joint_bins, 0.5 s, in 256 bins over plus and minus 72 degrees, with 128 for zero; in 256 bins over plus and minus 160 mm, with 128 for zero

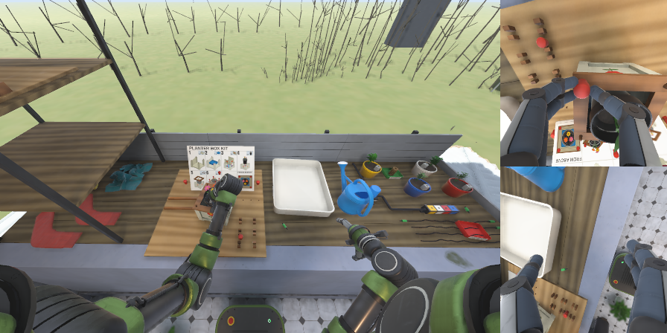R joints 46 -23 142 43 -76 119, 372 -390 255, 37 -18 -91, -91 -29 -31, 124, tips 0 -71 145, 12 70 147, -12 70 147. L joints -18 15 96 -42 -107 -103, 546 144 175, 0 0 -100, 28 96 0, 16, tips 0 17 145, 12 -16 146, -12 -17 146. Torso joints 840. Base. Head 0 46. Camera 114 0 928, 70 0 -72, 0 -100 0

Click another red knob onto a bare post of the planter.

128 128 128 128 128 128 250 128 128 128 128 128 128 128 128 128 107 104 159 127 135 150 81 128 138 128 128 119 128 128 119 128 128 128 128 128 128 128
